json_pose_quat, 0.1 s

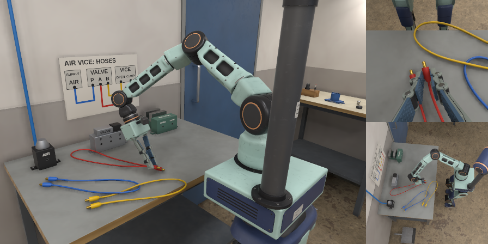R 450 86 50, -45 -15 -88, -32 95 0, 16. Base. Camera -303 623 540, 69 -65 -32, -68 -73 1
{"arm": {"position": [0.450, 0.086, 0.050], "rotation": [0.243, 0.155, -0.957, 0.039], "gripper": 0.016}, "base": [0.000, 0.000, 0.000]}

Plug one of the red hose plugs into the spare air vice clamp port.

{"arm": {"position": [0.454, 0.080, 0.071], "rotation": [0.248, 0.080, -0.965, 0.017], "gripper": 0.000}}
